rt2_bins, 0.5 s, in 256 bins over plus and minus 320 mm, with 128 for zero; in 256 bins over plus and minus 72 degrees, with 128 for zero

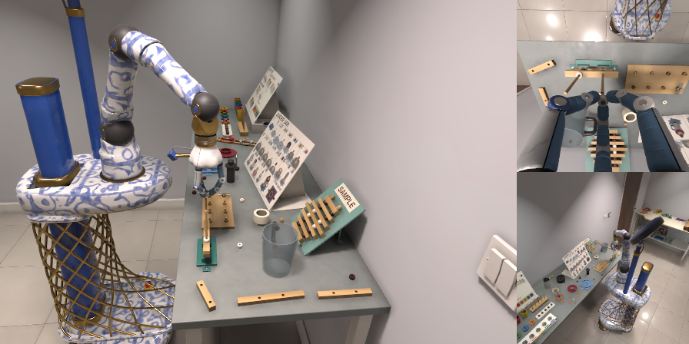R 368 -321 201, -1 0 -100, 49 87 -1, 13, tips 0 -14 145, 13 7 146, -12 7 146. Base. Camera 371 -1182 701, 15 88 -45, 99 -14 5

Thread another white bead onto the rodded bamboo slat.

0 128 128 123 128 128 128 255 128 128 128 128 128 128 128 128 128 128 128 128
